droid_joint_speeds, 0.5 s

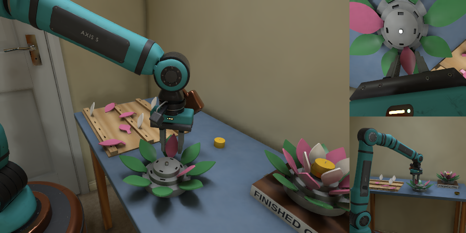R joints 41 3 111 2 66 -82, 514 -387 67, 2 1 -100, -65 76 0, 38. Camera 204 -792 406, 56 71 -42, 79 -61 2

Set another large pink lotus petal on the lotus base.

[0.00, 0.00, 0.00, 0.00, 0.00, 0.00, 0.51]
